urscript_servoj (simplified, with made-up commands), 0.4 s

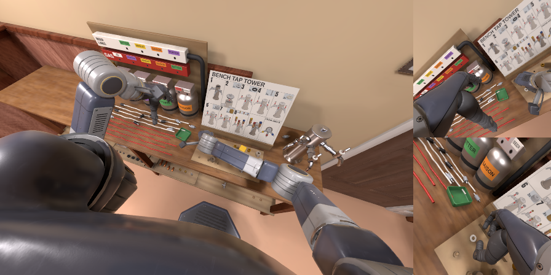R joints -11 45 -77 68 12 -63 62, 443 169 839, 0 0 -100, 91 42 0, 17, tips 17 24 107, 17 69 108, 6 43 74, -10 40 66, -22 39 59. L joints 74 58 -50 130 60 -108 27, 382 297 1130, 0 0 -100, -100 0 0, 96, tips 15 12 123, 21 -106 124, 4 -106 125, -13 -107 122, -28 -104 102. Torso joints 660. Base. Camera 99 26 1507, 50 18 -85, 33 -94 0
right: servoj([-0.1964, 0.7940, -1.3494, 1.1921, 0.2092, -1.1000, 1.0848])
right: rq_move(209)
right: set_thumb([0.017, 0.024, 0.107])
right: set_index([0.017, 0.069, 0.108])
right: set_middle([0.006, 0.043, 0.074])
right: set_ring([-0.010, 0.040, 0.066])
right: set_little([-0.022, 0.039, 0.059])
left: servoj([1.2935, 1.0091, -0.8716, 2.2636, 1.0467, -1.8872, 0.4666])
left: rq_move(0)
left: set_thumb([0.015, 0.012, 0.123])
left: set_index([0.021, -0.106, 0.124])
left: set_middle([0.004, -0.106, 0.125])
left: set_ring([-0.013, -0.107, 0.122])
left: set_little([-0.028, -0.104, 0.102])
set_torso([0.660])
set_base([0.000, 0.000, 0.0000])

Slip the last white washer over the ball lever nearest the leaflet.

right: servoj([-0.1961, 0.7836, -1.3510, 1.1681, 0.1996, -1.0596, 1.0810])
right: rq_move(208)
right: set_little([-0.021, 0.039, 0.059])
left: servoj([1.2942, 1.0083, -0.8716, 2.2631, 1.0468, -1.8865, 0.4653])
set_base([0.000, 0.000, 0.0002])
